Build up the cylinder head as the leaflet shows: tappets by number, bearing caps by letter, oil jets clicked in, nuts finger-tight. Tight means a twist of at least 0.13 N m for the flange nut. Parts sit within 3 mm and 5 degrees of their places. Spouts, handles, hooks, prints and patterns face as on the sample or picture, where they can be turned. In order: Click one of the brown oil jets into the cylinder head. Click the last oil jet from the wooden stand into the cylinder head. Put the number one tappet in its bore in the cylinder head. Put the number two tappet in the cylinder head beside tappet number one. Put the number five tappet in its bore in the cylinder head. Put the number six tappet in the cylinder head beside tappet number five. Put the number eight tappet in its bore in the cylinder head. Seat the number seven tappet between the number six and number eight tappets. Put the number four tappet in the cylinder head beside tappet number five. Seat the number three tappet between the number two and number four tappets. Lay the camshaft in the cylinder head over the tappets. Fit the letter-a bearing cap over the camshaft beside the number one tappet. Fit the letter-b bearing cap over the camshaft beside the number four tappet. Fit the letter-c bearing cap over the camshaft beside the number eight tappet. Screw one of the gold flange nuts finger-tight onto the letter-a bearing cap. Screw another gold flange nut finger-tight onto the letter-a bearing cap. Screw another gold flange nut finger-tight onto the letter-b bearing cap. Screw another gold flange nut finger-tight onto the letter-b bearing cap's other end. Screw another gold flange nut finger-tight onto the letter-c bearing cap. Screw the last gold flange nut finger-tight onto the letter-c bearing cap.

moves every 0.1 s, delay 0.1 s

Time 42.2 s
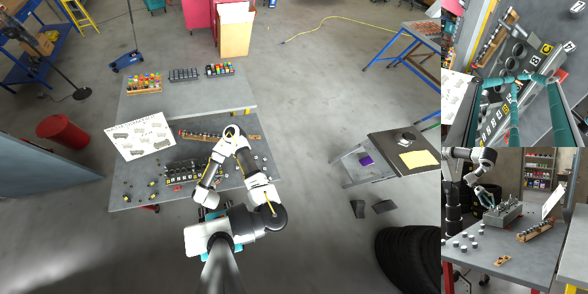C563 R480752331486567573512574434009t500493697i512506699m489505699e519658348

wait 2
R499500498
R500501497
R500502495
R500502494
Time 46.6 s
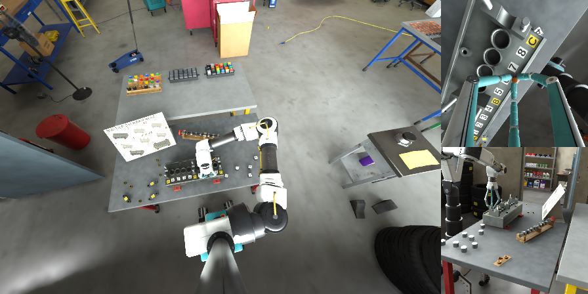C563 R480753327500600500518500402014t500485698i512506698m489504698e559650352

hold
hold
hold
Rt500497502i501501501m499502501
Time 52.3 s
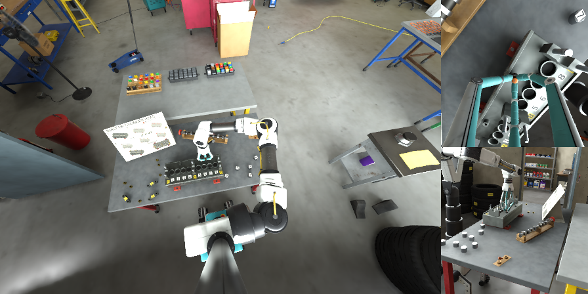C563 R474751357500600500518500402010t500489699i510506699m490506699e558651352

Rt500531485i461478477m540477476
Rt500536483i456475472m545474471
R500500499i455474471m545473470
R500503499t500533484
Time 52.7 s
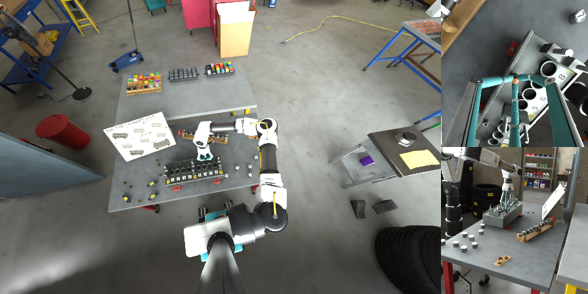C563 R474751357500600500518500402008t500491698i509506699m491507699e558651352

R500507499
R500511498
R500514498
R500516498
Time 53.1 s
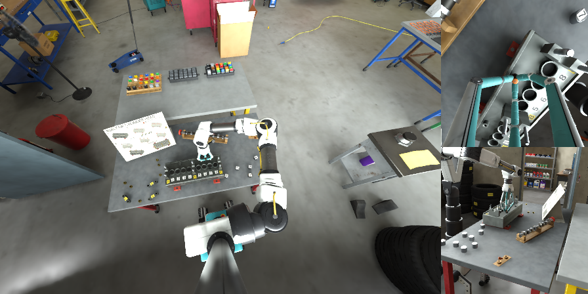C563 R474752358500600500518500402008t500491698i509506698m491506699e558651352

R500518499t500535483i456475473m544473473
hold
R500517499
hold
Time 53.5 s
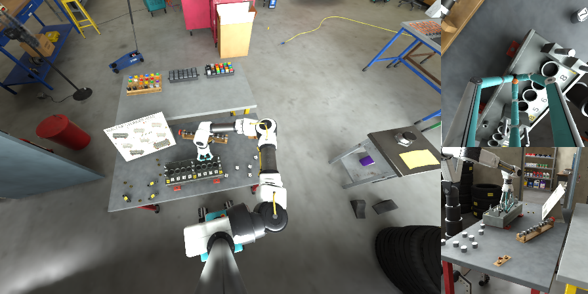C563 R473753359499600500518500402007t500491698i509505698m491506698e557652353

hold
R500514498
R500512498
R500507498
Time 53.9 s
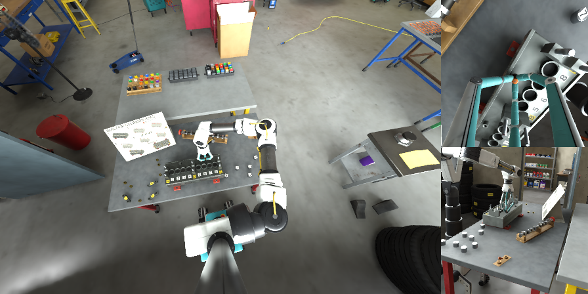C563 R473753359499600500518500402007t500491698i510505698m491506698e557652354

R500502498
R500499498
R500497498
R500497498
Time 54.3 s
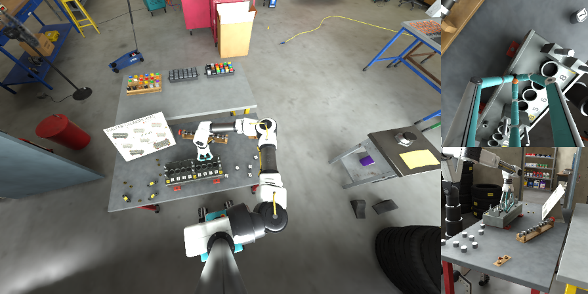C563 R474753358500600500518500402008t500491698i509506698m491506698e558652352

hold
hold
hold
Rt500527488i466480482m535479481
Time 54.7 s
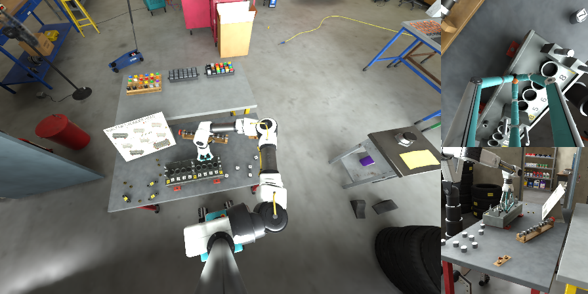C563 R474752357500600499518500402008t500491698i509506698m491506699e558651352

Rt500509496i488493495m512493495
R500495498t500499500i501500500m500500501
R500491498t500499500i501501500m499501500
R500481499t500499500i501501500m499501500
R501470500t500499500i501501500m499501499
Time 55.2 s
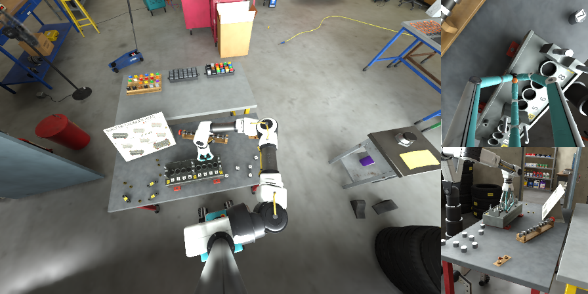C563 R474751357500600500518500402013t500488698i511506699m489508700e559651351

R506457503500501500500t500495500i505503500m495503500e511477497
R514448508500502500500t500493501i506503500m494503500e519473495
R528449515500504499500t500493501m495502500e531473492
R541457522500506499500i503501501e542480489
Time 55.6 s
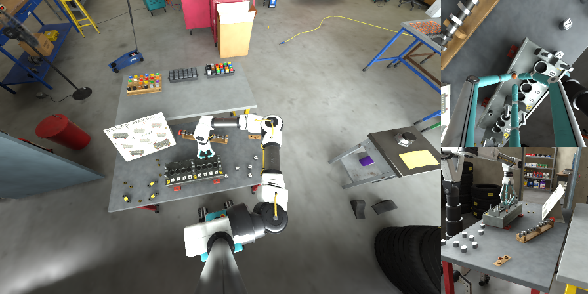C563 R477738359500600500517500401024t500483699i516509699m484510699e562645351

R553473530500507500500e550489486
R561489534500508500500t500499500m499500500
R566506537500509500500
R567517538500509499500
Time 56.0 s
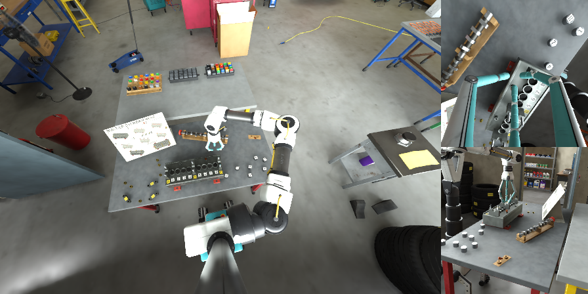C563 R495730370499600500509500400028t500480699i518510700m482510699e577640347

R568524538500509499500
R567528537500509499500
R568528538501509499500
R568528538501509499500e530515484
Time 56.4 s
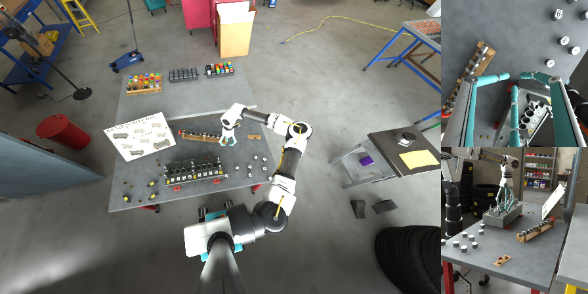C563 R517738382500600499499499400028t500480699i518510700m482510699e591645341

R568528538501510500500e526514485
R568528538500510500500
R568528537500510500500
R568528538501509499500
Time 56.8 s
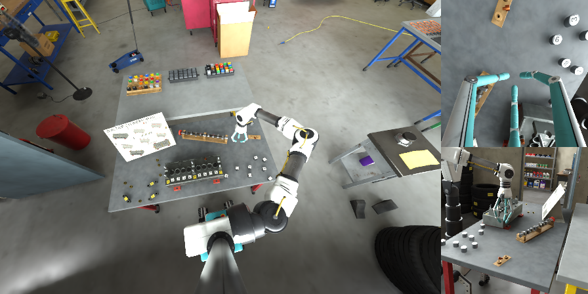C563 R539748396500600499487499401028t500480699i518510700m482510699e600650336

R568528537501509499500
R567528537501509499500
R564528535501509500500
R558530532501508499500
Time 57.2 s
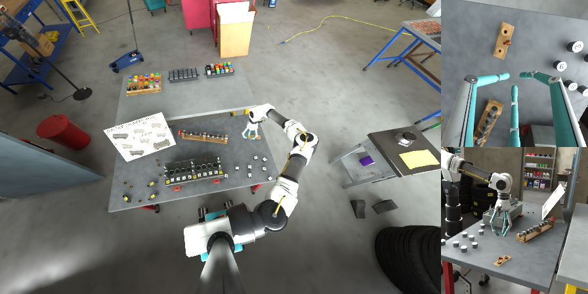C563 R561758408500600499477499403028t500480699i518510700m482510699e603656334

R546529525501506499500
R533526518501504499500
R519520510
R510514504
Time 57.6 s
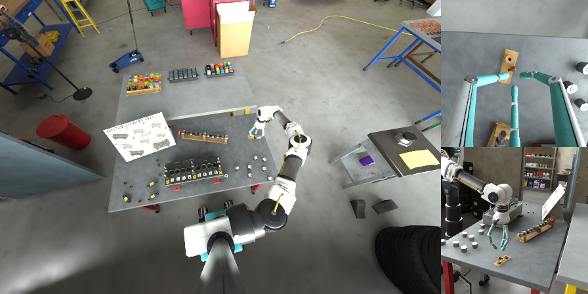C563 R576767417500600499471499404028t500480699i518510700m482510699e599663336

R503507501501501500500
R500503499
hold
hold
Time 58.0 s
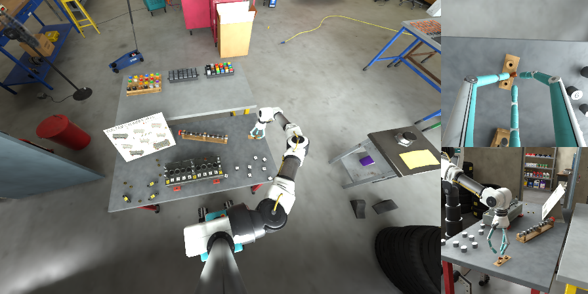C563 R578771418500600499470499405028t500480699i518510700m482510699e598666336

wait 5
R499497498
hold
hold
hold
